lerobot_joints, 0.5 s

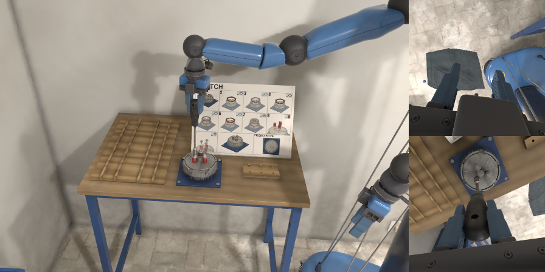R joints -1 61 38 0 -100 -65, 735 -201 295, 0 0 -100, -92 39 0, 31. L joints 0 -37 138 0 -80 -29, 286 215 144, 34 0 -94, -45 -88 -17, 50. Torso joints 830. Base. Camera 748 906 920, -3 -83 -56, -100 4 1
{"right_j1.pos": -1.3, "right_j2.pos": 61.4, "right_j3.pos": 38.1, "right_j4.pos": 0.1, "right_j5.pos": -99.5, "right_j6.pos": -65.5, "right_grip.pos": 33, "left_j1.pos": -0.2, "left_j2.pos": -37.1, "left_j3.pos": 137.6, "left_j4.pos": -0.1, "left_j5.pos": -80.5, "left_j6.pos": -28.7, "left_grip.pos": 53, "t1.pos": 830.1, "forward.pos": 0.0, "left.pos": 0.0, "turn_left.pos": 0.0}

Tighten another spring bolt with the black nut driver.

{"right_j1.pos": -1.5, "right_j2.pos": 63.4, "right_j3.pos": 34.1, "right_j4.pos": -0.2, "right_j5.pos": -97.4, "right_j6.pos": -130.0, "right_grip.pos": 23, "left_j1.pos": -0.2, "left_j2.pos": -37.1, "left_j3.pos": 137.6, "left_j4.pos": -0.1, "left_j5.pos": -80.5, "left_j6.pos": -28.7, "left_grip.pos": 53, "t1.pos": 830.2, "forward.pos": 0.0, "left.pos": -0.2, "turn_left.pos": 0.0}
